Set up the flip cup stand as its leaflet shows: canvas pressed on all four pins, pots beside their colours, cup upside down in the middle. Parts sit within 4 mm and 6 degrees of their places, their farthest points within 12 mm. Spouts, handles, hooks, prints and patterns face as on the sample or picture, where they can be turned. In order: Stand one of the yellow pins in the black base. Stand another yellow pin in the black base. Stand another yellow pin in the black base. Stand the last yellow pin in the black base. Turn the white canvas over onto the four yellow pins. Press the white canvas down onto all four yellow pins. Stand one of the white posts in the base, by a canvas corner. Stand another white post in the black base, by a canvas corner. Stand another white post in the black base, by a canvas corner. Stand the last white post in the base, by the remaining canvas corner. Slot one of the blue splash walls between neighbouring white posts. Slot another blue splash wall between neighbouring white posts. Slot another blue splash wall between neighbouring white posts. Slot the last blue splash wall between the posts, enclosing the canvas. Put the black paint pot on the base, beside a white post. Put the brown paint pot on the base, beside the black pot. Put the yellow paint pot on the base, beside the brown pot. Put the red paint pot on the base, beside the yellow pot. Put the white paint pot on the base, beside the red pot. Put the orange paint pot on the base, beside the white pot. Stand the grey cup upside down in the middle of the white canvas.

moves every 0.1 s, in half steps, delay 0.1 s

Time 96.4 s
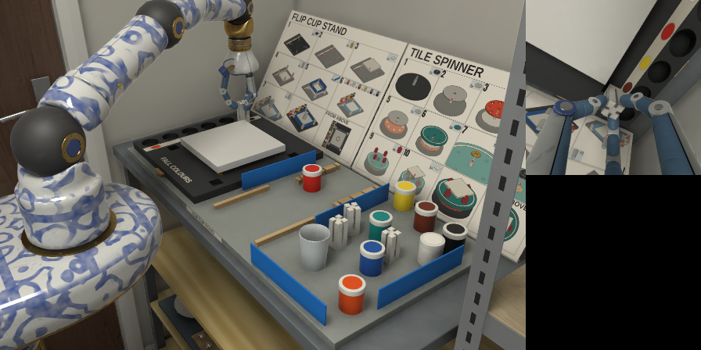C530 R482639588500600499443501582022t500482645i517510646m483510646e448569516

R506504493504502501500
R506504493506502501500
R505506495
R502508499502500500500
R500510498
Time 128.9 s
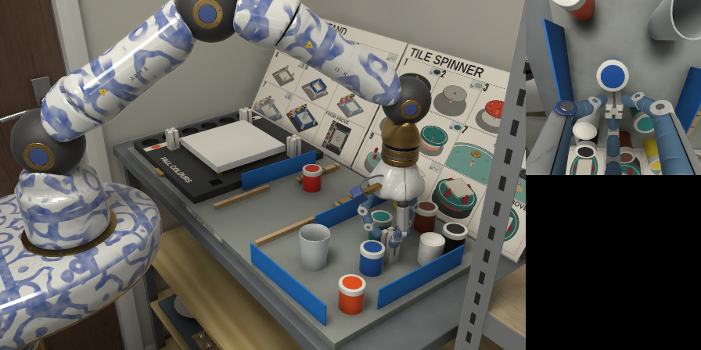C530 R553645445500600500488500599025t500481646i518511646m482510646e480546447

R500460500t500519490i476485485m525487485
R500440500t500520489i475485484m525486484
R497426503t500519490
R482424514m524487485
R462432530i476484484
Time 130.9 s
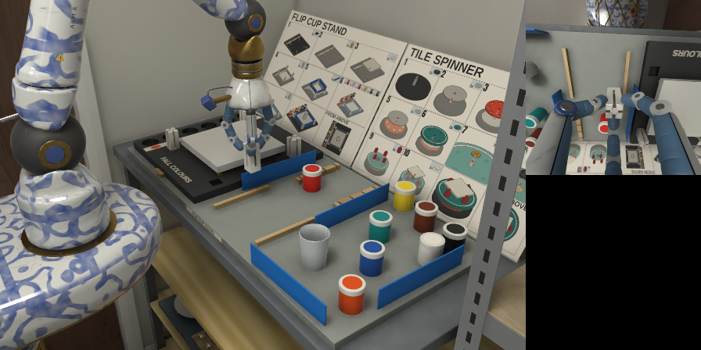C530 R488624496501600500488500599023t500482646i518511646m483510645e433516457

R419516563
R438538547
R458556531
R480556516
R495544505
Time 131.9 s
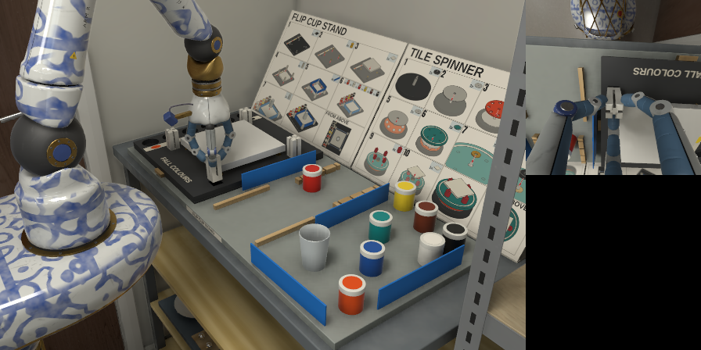C530 R469638511500600500487500599023t500482646i518511646m484510645e435518466

R502504500501502502500
R504508501503504505500
R504510501
R502508500m522488486
R500508500
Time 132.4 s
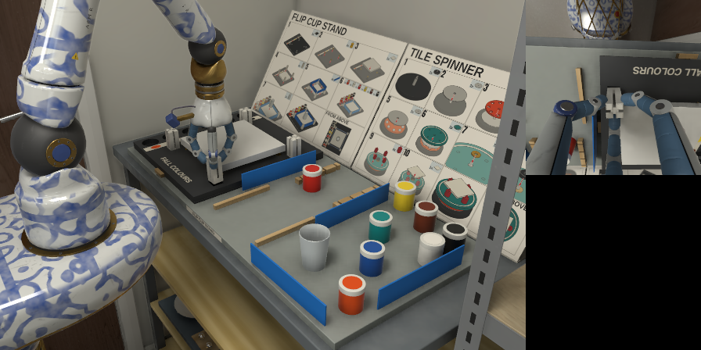C530 R470640511498600501489499599023t500482646i519510646m485511645e436519466

R500510500
R500510500t501519490i474485483m521487487
R500514502t501519490m520488488
R501516502
R501516502
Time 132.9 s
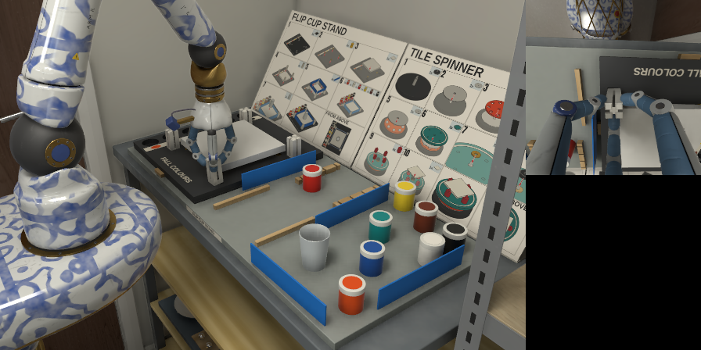C530 R469642511498600501489498599022t500481646i519510645m485510644e437519467

R500512500
R500512500
R500512500
R500514500
R500518500
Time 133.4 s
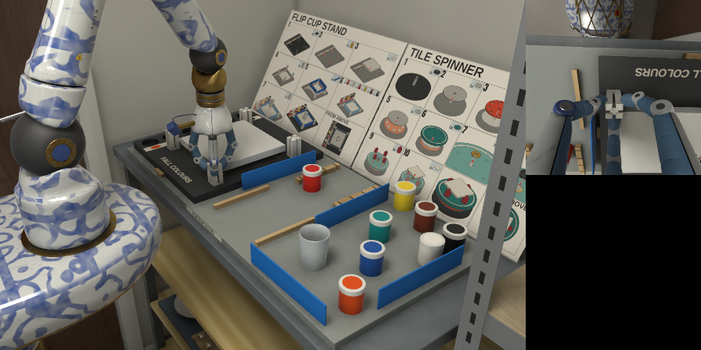C530 R470644511498600501489499599022t500482646i518510645m485510644e439520469

R500500500t500520490i476486486m522486486
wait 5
R500500500
hold
hold
hold
R500500500
hold
hold
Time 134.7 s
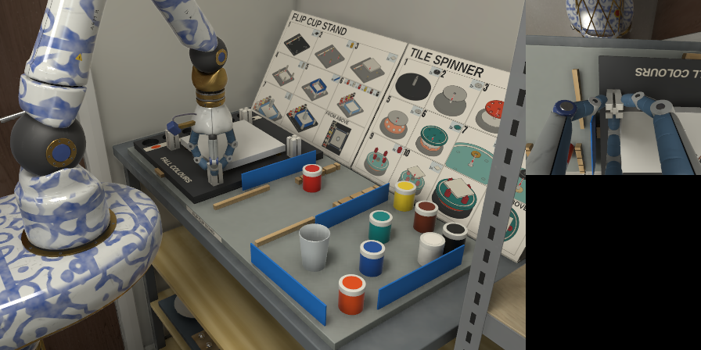C530 R470644511498600501489499599024t500481646i519511646m484510645e439520469

hold
Rt500514494i482489491m516490491
Rt500504498i494497498m505497498
Rt500499500i501500500m499500500
Rt500499500i501501500m499501500
Rt500499500i501501500m499501500
Rt500498500i501501500m498501500
Rt500497500i502501500
Rt500497499i502501499
R498500500t500497500i501501500m498501500
Rm497501500
Rt500498501m497501501
Rt500498501
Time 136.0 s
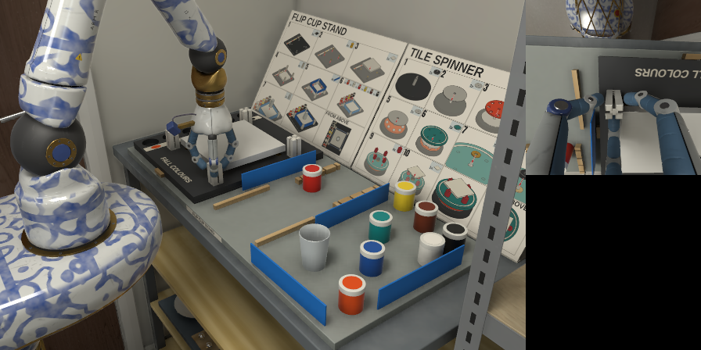C530 R469644511498600501489499599034t500475646i523513646m480513645e439520468

Rm498500501
hold
Rm499500500
R500494500
R500474500i500500501
R505454497
R519440482500496500500
R537440465500494500500
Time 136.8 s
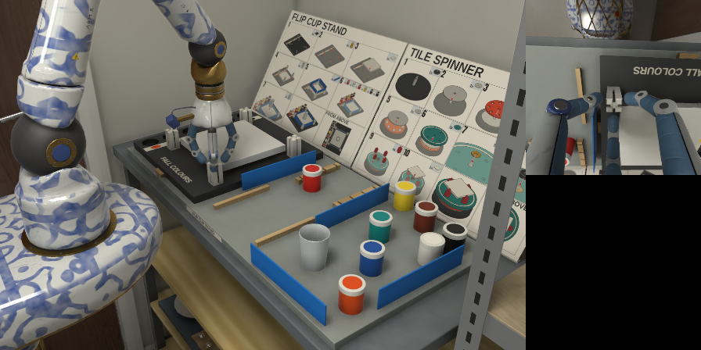C530 R470639511498600501489499599037t500474647i523513647m477513646e436518466

R560460446500492500500
R576484431500488500500
R581496425500488500500
R579498424498488500500
R579498424499488498500
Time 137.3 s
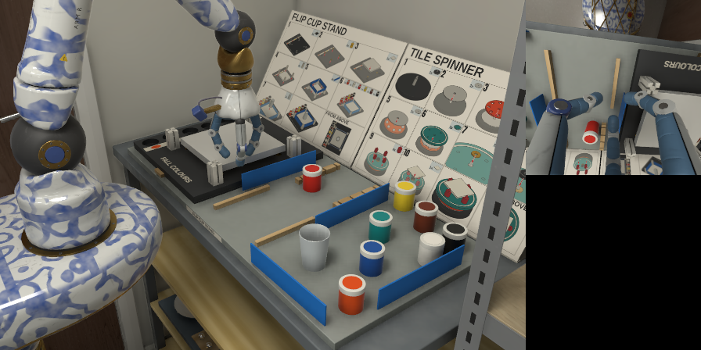C530 R486630496498600502480498598036t500474647i523513647m477513646e436516458

R579498424499488498500
R579498424500488498500
R579500426500488498500
R579500424499488498500
R581500425499488498500
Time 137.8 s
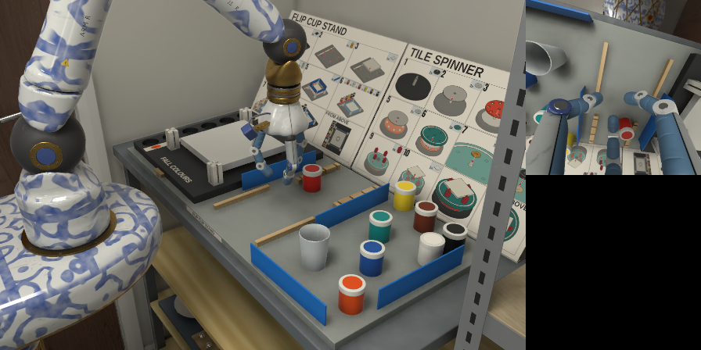C530 R508629475498600501468498595036t500474647i523513647m477513646e446520453

R581502426499486498500
R579504426499486498500
R579506426500488498500
R579506424500488498500
R581506425499488498500
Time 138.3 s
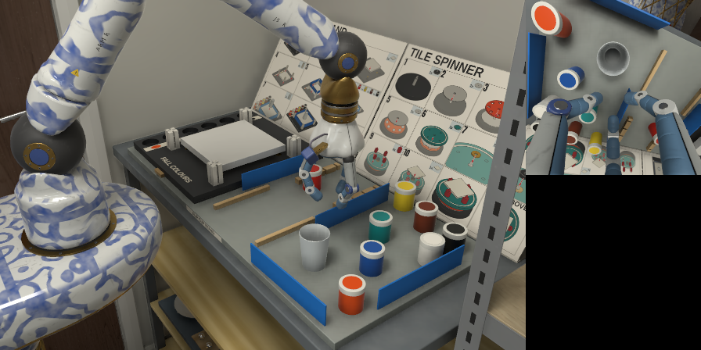C530 R531630454498600501457499590036t500474647i523513647m477513646e461528447

R581506426499488498500
R581508426499488498500
R576514429499488498500
R563532443500490498500
R544550459501494496500
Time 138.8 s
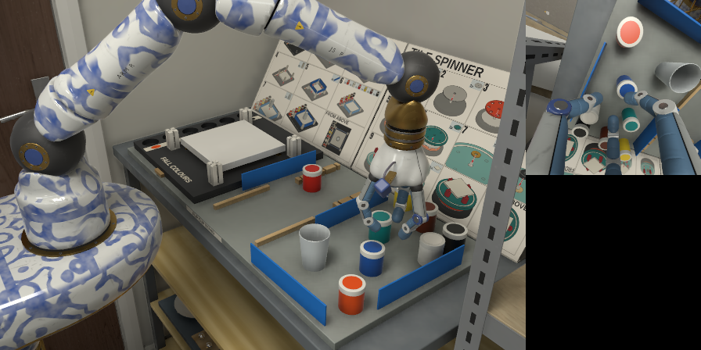C530 R552632433499600500447499585036t500474647i523513647m477513646e477542438

R523552479
R507542496499500498500
R500522502
hold
hold
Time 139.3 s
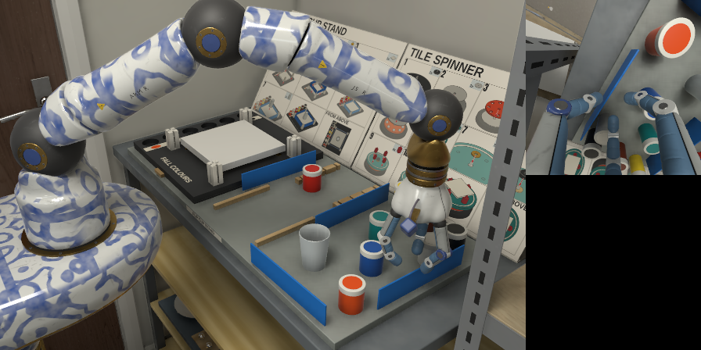C530 R559643427500600500444500583036t500474647i523513647m477513646e483552434

R500500500
R500504498t500504500i497498500m502499500
R502514492t500504499i495497498m504498499
R503524488t500511495i485491493m514492494
R502526492t500501500i499499500m501500500
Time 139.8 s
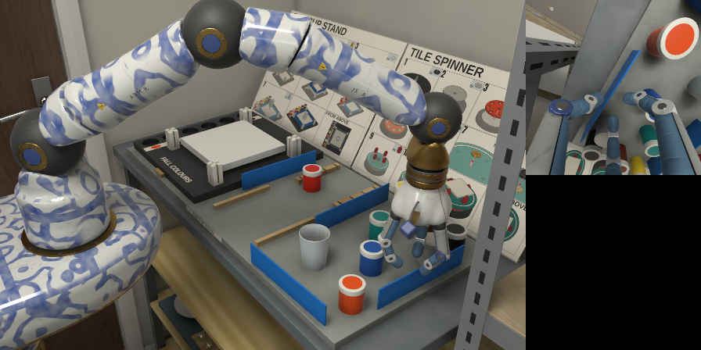C530 R559645426500600500444500583032t500476647i521512647m478512646e483552434

R501520496t500506498i493496497m506496497
Rt500495502i506503503m495503503
R500502500t500497501
Rt500496502i506503503
hold
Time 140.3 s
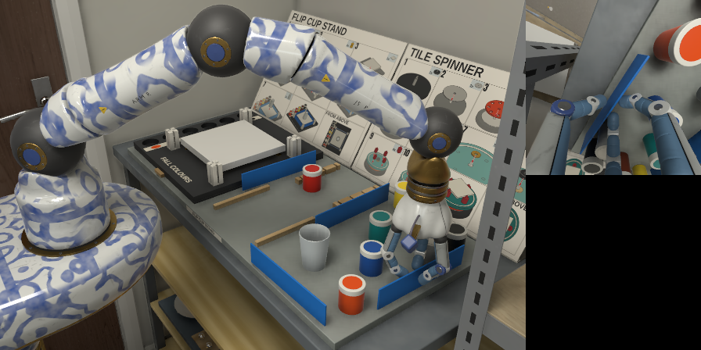C530 R559649425500600500444500583024t500479645i516509645m482510645e485555433

Rt500502501i498499501m502499501
Rt500505500i496498500m503498500
Rt500505500i495497500m504498500
Rt500505500i495497500m505497500
Rt500505500i495497500
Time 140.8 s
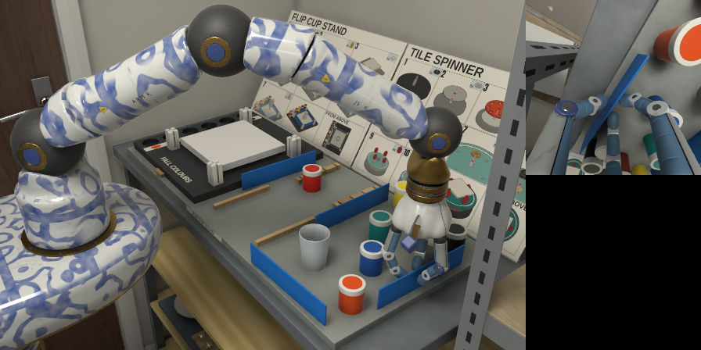C530 R559649425500600500444500583020t500482647i516509647m484509646e485555433

Rt500505500i495497500m504498500
Rt500505500i495497500m505497500
Rt500505500i495497500m505497500
Rt500505500i495497500m505497500
Rt500500499i498499499m505497500
